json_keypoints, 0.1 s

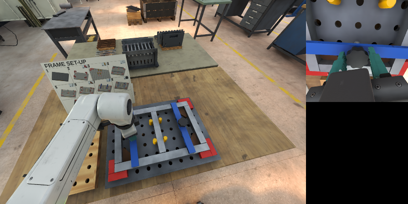R 684 246 77, 0 0 -100, -97 -25 0, 50. Base. Head -12 55. Camera 513 180 541, 56 -12 -82, -21 -98 0
{"arm": {"points": [683.7, 246.5, 196.8, 717.6, 255.0, 76.8, 649.9, 237.8, 76.8]}, "base": [0.0, 0.0, 0.000], "head": [-0.208, 0.960]}

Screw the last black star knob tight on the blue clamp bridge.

{"arm": {"points": [683.8, 246.6, 196.5, 709.3, 270.5, 76.5, 658.4, 222.6, 76.5]}, "head": [-0.206, 0.961]}
